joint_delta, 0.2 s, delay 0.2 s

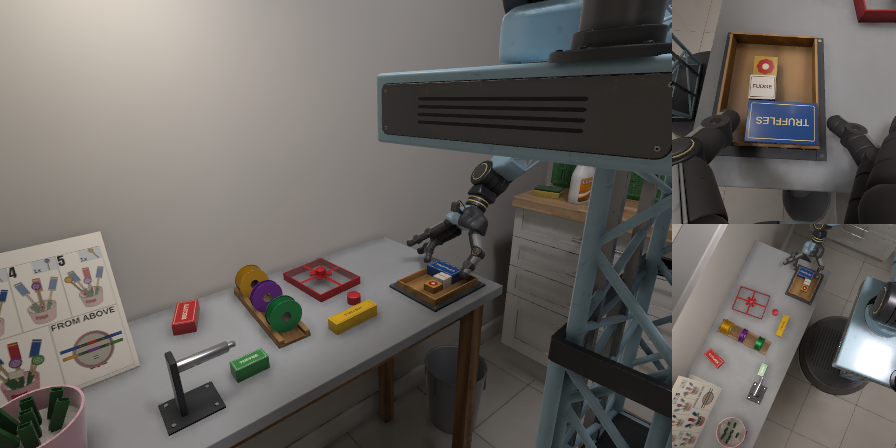R joints 89 95 44 96 -46 49 -24, 426 -275 45, 2 65 -76, 100 -4 -1, 104, tips 0 -65 176, 30 124 158, 0 63 178, -30 124 158. Torso joints 816. Camera -184 576 546, 75 -57 -34, -62 -78 -5

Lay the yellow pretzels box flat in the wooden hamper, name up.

R486429466616461354642534t500482500i500500500m500518500r500500499 T501
